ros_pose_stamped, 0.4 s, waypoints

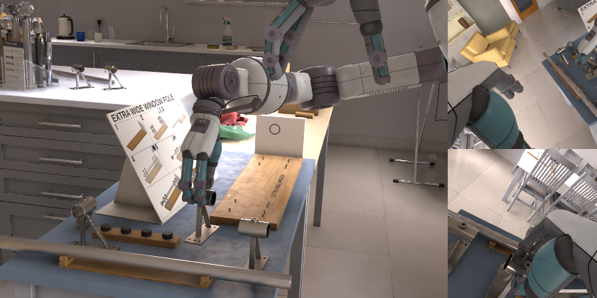R 729 281 131, 1 0 -100, 13 99 0, 28, tips 22 34 153, 34 83 154, 9 83 154. L 466 584 444, 0 0 -100, -100 0 0, 119, tips 21 14 152, 34 -130 154, 9 -130 154. Base. Camera 423 1382 533, 22 -94 -26, -97 -24 3
right_pose: {position: {x: 0.7289, y: 0.2811, z: 0.1309}, orientation: {x: 0.064, y: 0.998, z: -0.001, w: 0.003}}
right_gripper: {position: 0.0281}
right_thumb: {thumb_x: 0.0217, thumb_y: 0.0344, thumb_z: 0.1526}
right_index: {index_x: 0.0339, index_y: 0.0828, index_z: 0.1540}
right_middle: {middle_x: 0.0095, middle_y: 0.0830, middle_z: 0.1535}
left_pose: {position: {x: 0.4656, y: 0.5844, z: 0.4442}, orientation: {x: 0.707, y: -0.707, z: 0.002, w: 0.000}}
left_gripper: {position: 0.1190}
left_thumb: {thumb_x: 0.0214, thumb_y: 0.0137, thumb_z: 0.1519}
left_index: {index_x: 0.0339, index_y: -0.1303, index_z: 0.1535}
left_middle: {middle_x: 0.0089, middle_y: -0.1301, middle_z: 0.1545}
base: {forward: 0.0000, left: 0.0000, turn_left: 0.000}

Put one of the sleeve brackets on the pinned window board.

right_pose: {position: {x: 0.7148, y: 0.1791, z: 0.1539}, orientation: {x: 0.308, y: 0.952, z: -0.004, w: -0.003}}
right_gripper: {position: 0.0135}
right_thumb: {thumb_x: 0.0231, thumb_y: 0.0519, thumb_z: 0.1477}
right_index: {index_x: 0.0327, index_y: 0.0742, index_z: 0.1520}
right_middle: {middle_x: 0.0089, middle_y: 0.0750, middle_z: 0.1507}
left_pose: {position: {x: 0.4652, y: 0.5833, z: 0.4449}, orientation: {x: 0.707, y: -0.707, z: 0.002, w: -0.001}}
left_thumb: {thumb_x: 0.0214, thumb_y: 0.0135, thumb_z: 0.1519}
left_index: {index_x: 0.0340, index_y: -0.1303, index_z: 0.1537}
left_middle: {middle_x: 0.0083, middle_y: -0.1301, middle_z: 0.1545}
base: {forward: 0.0001, left: -0.0001, turn_left: 0.000}
